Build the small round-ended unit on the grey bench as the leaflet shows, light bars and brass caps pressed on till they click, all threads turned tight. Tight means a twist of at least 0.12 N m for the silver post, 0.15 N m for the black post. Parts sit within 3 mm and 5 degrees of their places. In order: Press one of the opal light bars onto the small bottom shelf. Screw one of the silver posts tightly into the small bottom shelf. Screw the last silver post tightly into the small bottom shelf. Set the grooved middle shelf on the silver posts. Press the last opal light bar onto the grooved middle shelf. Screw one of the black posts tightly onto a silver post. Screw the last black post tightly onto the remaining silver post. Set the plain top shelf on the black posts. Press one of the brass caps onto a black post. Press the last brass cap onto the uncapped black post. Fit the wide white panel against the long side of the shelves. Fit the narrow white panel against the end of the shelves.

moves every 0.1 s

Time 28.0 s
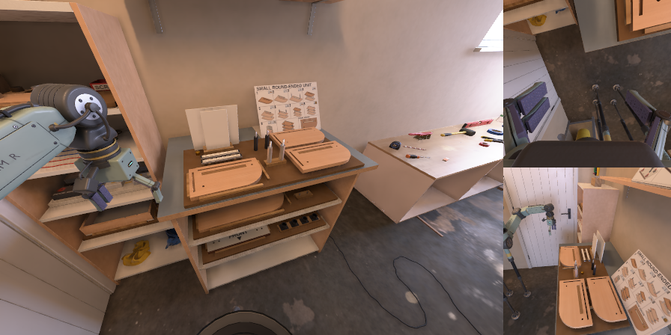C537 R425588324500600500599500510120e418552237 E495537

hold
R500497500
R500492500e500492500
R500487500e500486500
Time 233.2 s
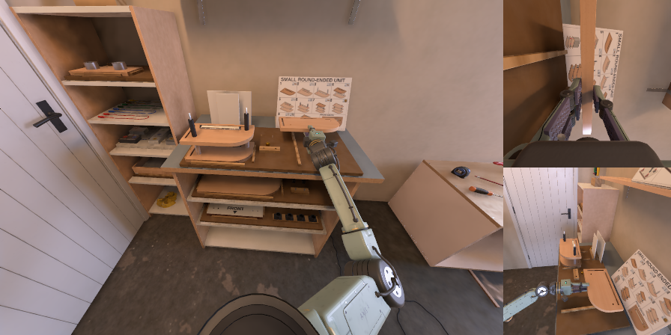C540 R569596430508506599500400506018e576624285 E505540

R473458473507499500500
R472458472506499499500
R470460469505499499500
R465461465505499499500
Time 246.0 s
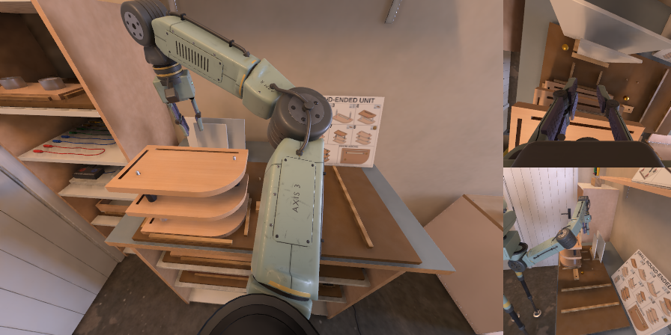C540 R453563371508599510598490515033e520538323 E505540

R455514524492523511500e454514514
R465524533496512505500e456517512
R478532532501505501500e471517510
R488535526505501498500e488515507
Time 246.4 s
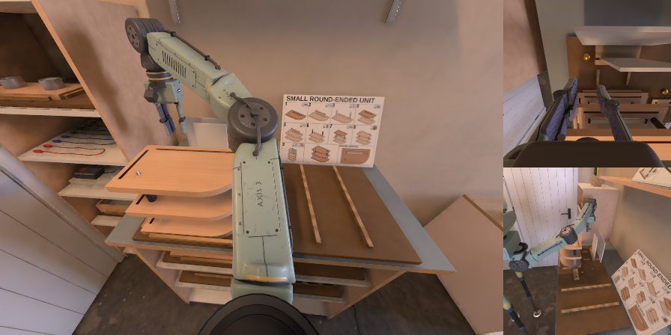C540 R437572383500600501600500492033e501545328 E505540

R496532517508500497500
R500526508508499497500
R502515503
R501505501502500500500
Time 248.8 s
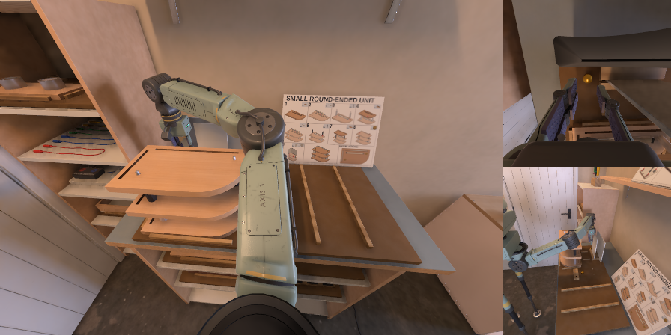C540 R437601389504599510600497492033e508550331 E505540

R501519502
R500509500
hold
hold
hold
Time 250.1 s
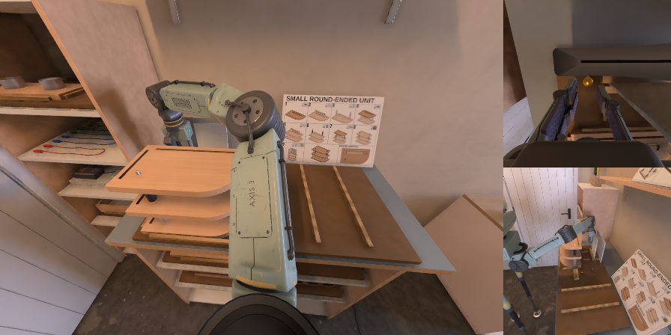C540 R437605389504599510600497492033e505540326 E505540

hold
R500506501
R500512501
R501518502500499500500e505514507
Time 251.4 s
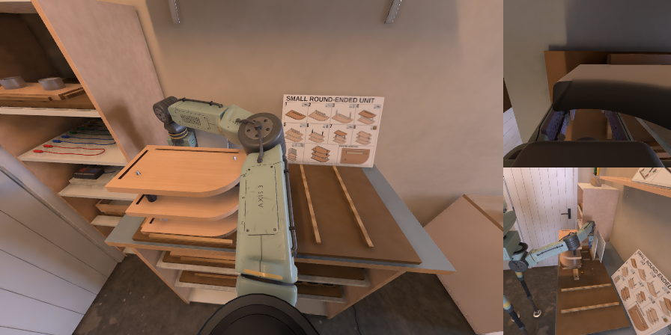C540 R437616391504599510600497493033e508553332 E505540

hold
hold
hold
hold
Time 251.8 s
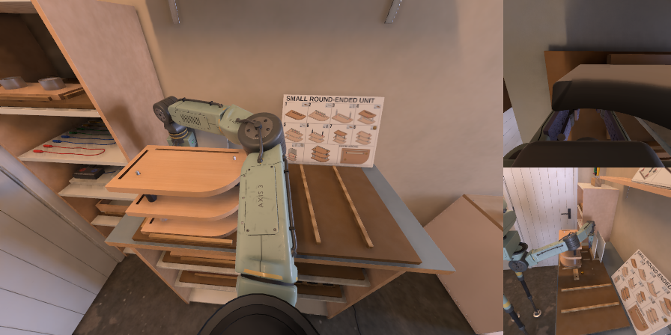C540 R437616391504599510600497493021e508553332 E505540

hold
hold
hold
hold
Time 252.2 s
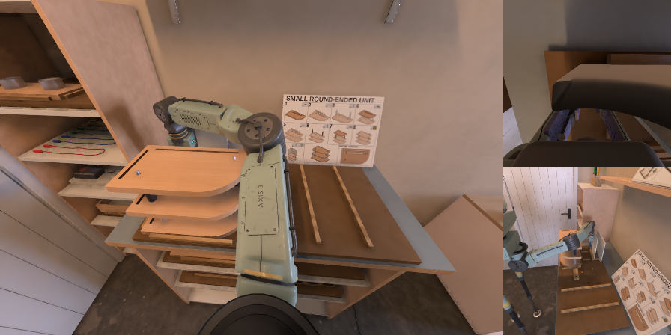C540 R437616391504599510600497493020e508553332 E505540

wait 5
R500501499
hold
hold
hold
R499486498499500500500e500503501
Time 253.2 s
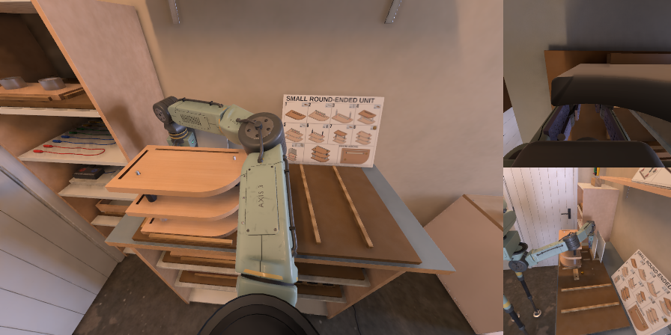C540 R437616390504599510600497493020e509553332 E505540

R498470496497500501500e498500500
R498454495496500501500
R498446494495500501500
R497442493495500502500
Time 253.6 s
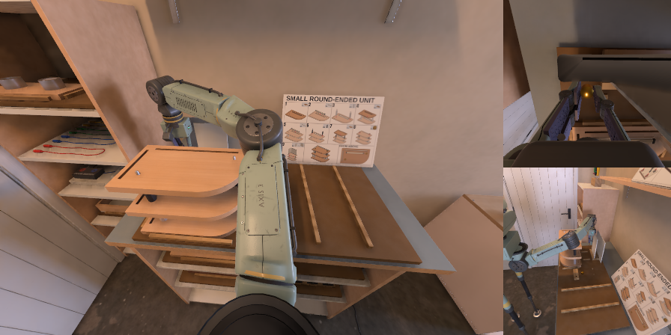C540 R437598388502600505600498493020e506550331 E505540

R498443491496500503500e486479492
R499442487498500503500e492475488
R500445484500500503500
R501450482501499503500e503485492
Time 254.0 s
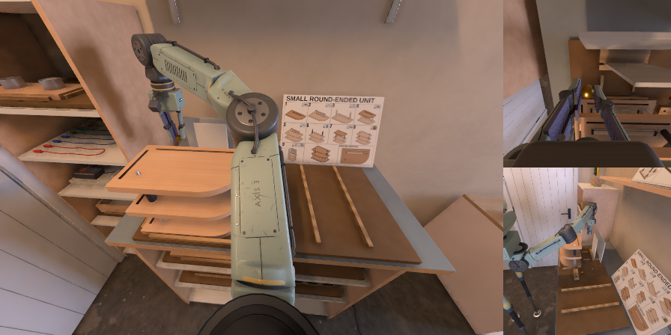C540 R436574383497600502600503493020e503540326 E505540

R501457479501495503500
R500470471501484502500
R499484462502473501500
R498493451502462500500e527496494
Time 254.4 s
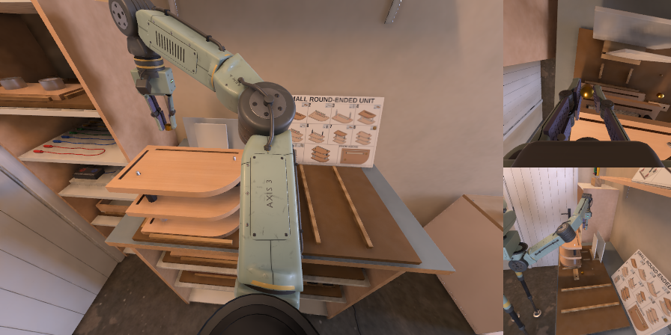C540 R436560371494600503599506515020e509536323 E505540

R498497444502455499500e526499496
R498499441502452499500e521503499
R498500442502451499500e516507501
R497501440502450499500e510509503
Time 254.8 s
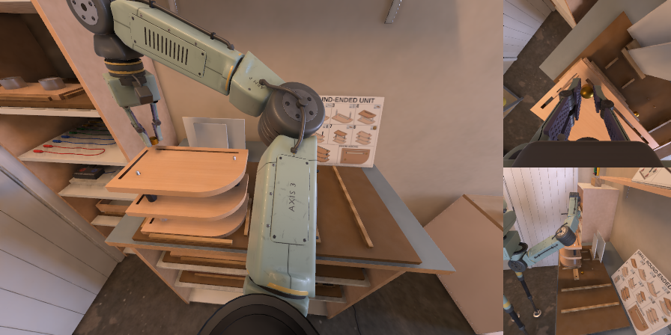C540 R436559349492600504573503568020e519536322 E505540

R497501443501453499500e504510506
R498503455501462500500e502511507
R499506470500474501500e501511506
R499507482500483501500
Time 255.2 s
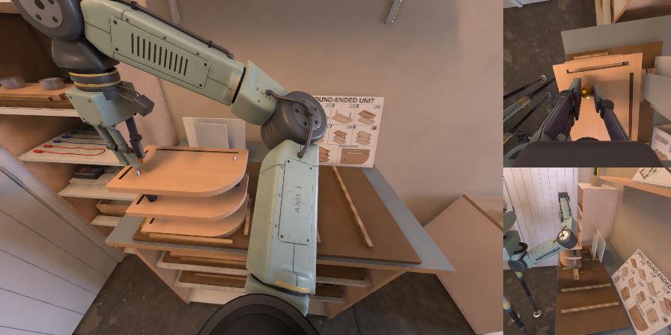C540 R435560327491600502518500598020e521540324 E505540

R499505489500490501500
R499503495500495500500
R499501498499498500500
hold
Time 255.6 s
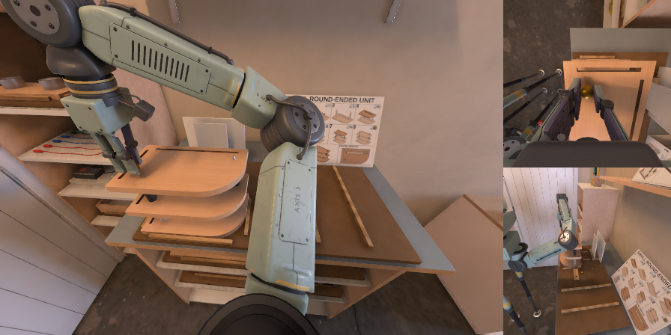C540 R435561324490600501508500600020e521542325 E505540

R500500500
hold
R501501501
R501502501
R501503501500500501500
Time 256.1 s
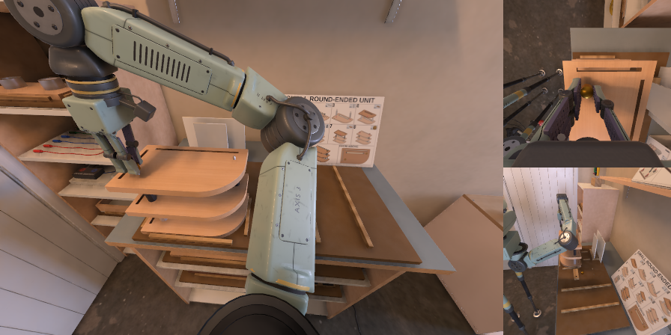C540 R435562324490599500508500600020e521543326 E505540

R500504501
R500504500
R500504500
R500504500
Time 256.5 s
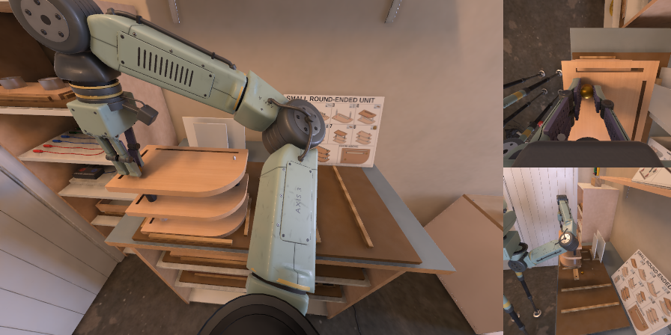C540 R435564324489599501508500600020e522544326 E505540

R500504500
R500503500
hold
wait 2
R500502500
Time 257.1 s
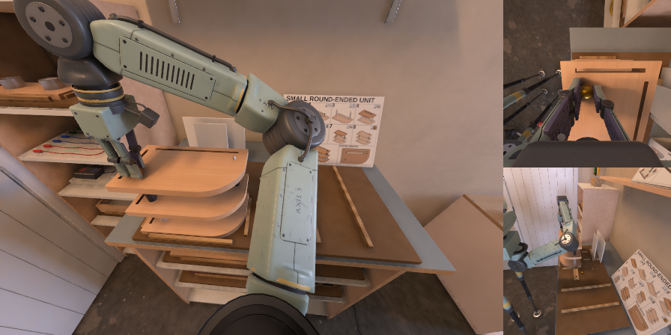C540 R435565324489599500508500600020e522545326 E505540

R500503500
R500504500
R500506500
R500507501
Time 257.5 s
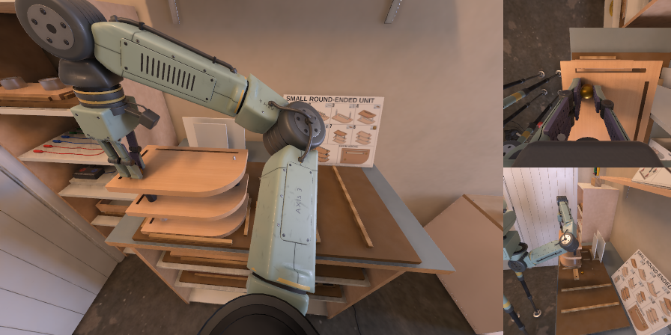C540 R435565325489599501508500600020e522545327 E505540

R500509501
R500509500
R500510501
R500510501500500499500
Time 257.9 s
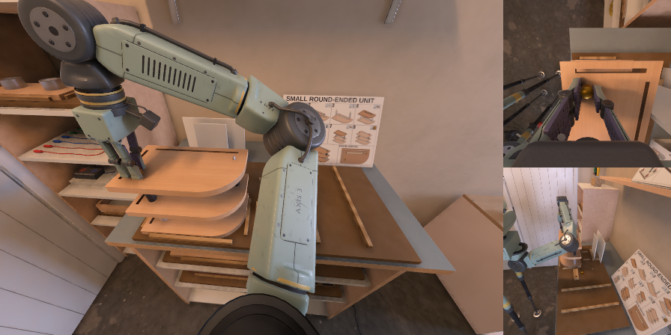C540 R435566325488599501508500600020e522545327 E505540

hold
hold
R500503501
R500499500500500499522
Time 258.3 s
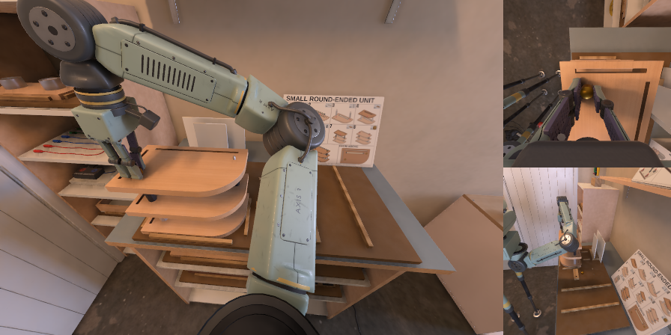C540 R435566325489599501508500600020e522545327 E505540

R500498500
hold
R500499500
hold
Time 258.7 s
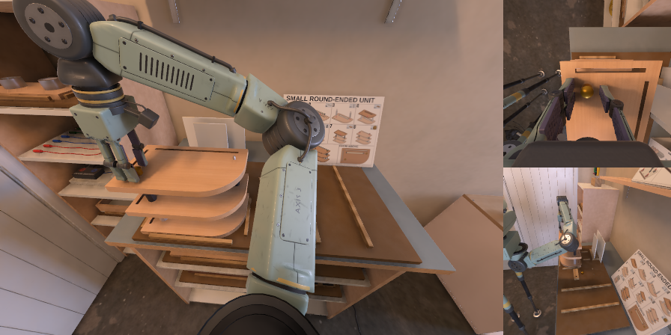C540 R435565324489599501508500600042e522545326 E505540

hold
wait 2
R500494500500503500500
R501487500499506499497e499488494
R504485501499509499497
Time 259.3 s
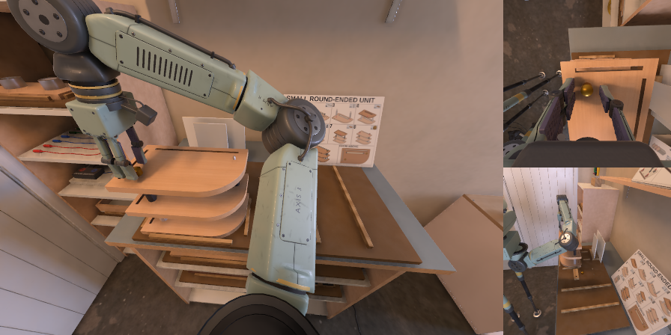C540 R435562324490599501512501599041e522543325 E505540

R508486503499511499500
R518493506499514499500
R529498509500517499500
R541502513499521500500e539500487
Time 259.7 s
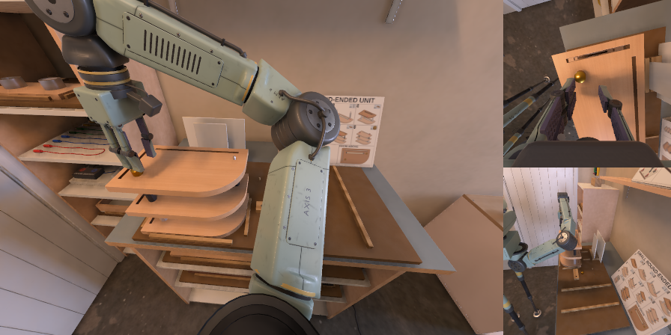C540 R442559327492600502532501595039e528540322 E505540

R551503516499526500500
R556504517498529499500
R557503518498530499500
R557503518498529499500e541502473
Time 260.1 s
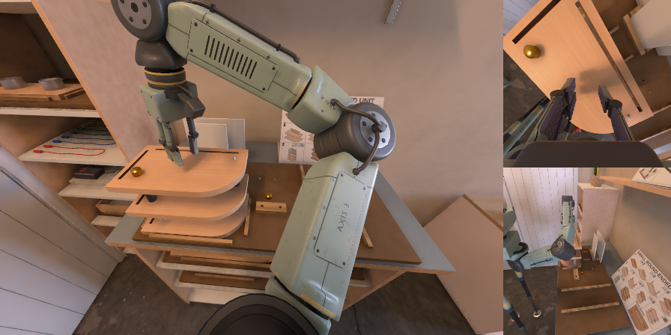C540 R465560334492600503567503574039e547542314 E505540

R558504518498530498500
R558503518499530498500
R558503519499530498500
R558503518498530499500e527501471
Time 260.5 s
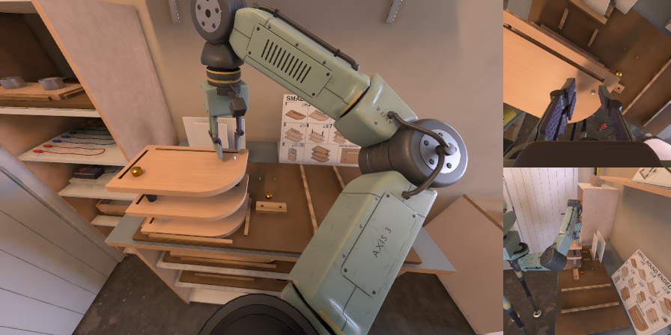C540 R490562342496600503593503537039e563543302 E505540

R556504517498529499500e523500472
R551507515499526499500e519501476
R541512513499521498500
R527525509499514498500
